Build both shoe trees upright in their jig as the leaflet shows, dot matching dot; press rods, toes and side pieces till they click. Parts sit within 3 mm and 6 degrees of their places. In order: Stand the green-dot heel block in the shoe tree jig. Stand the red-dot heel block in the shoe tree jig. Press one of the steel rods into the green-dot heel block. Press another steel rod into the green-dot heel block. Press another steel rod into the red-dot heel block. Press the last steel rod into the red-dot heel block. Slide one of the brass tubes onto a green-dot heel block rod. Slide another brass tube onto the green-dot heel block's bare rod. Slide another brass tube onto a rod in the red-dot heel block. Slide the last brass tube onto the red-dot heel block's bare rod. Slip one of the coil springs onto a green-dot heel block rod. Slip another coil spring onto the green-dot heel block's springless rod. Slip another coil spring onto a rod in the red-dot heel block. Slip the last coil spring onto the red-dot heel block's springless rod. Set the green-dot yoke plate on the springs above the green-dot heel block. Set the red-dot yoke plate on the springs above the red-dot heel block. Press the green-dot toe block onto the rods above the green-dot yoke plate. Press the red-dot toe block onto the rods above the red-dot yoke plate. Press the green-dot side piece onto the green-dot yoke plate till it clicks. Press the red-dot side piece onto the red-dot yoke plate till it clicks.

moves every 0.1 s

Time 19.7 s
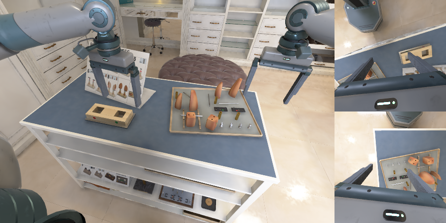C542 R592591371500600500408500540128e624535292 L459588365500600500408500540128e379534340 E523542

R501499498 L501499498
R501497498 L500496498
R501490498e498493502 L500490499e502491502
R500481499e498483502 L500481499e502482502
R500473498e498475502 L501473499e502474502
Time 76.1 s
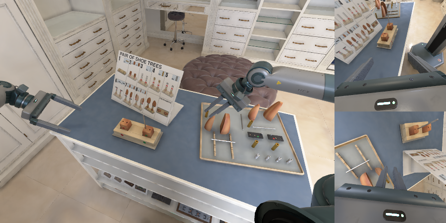C546 R551632378459589518435457563021e644563313 L396636372579562501502500400128e368574292 E481546

R571498507513486475500
R571498507512486474500
R570498507510485474500
R570499507509485474500
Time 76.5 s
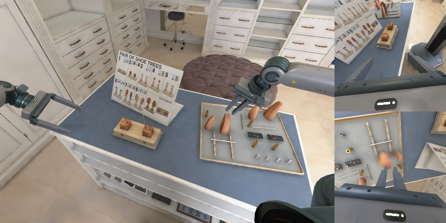C546 R577631381484595526414474543021e649558306 L396636372579562501502500400128e368574292 E481546

R570501507508485473500
R563513506507487476500
R553527505506489479500
R534542503504492486500
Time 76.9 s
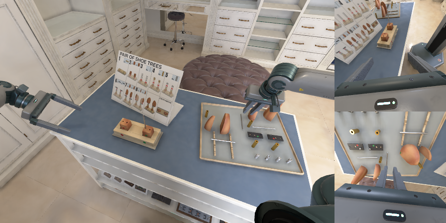C546 R599638383506594533404497527021e652556301 L396636372579562501502500400128e368574292 E481546

R517549501
R504544499
R500531498
R499517498
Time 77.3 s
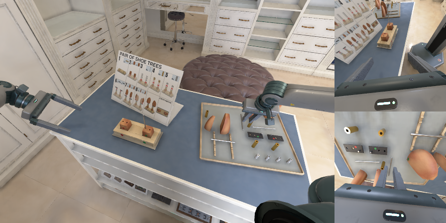C546 R601652383509594534403500525021e651559302 L396636372579562501502500400128e368574292 E481546

R499507498
hold
hold
hold
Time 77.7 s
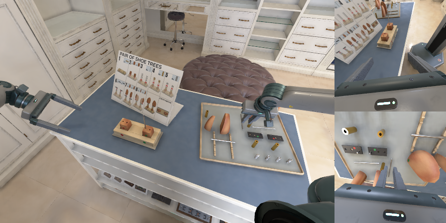C546 R601654383509594534403500525021e650560303 L396636372579562501502500400128e368574292 E481546

R499508499500500500504
R498516499
R498524498
R497526499
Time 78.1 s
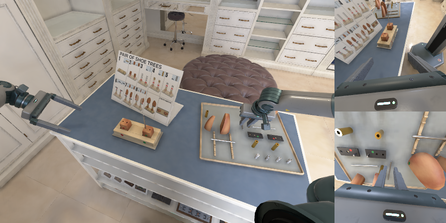C546 R601660383509594534403500525025e649562304 L396636372579562501502500400128e368574292 E481546

R498522498
R499515499
hold
R500502498
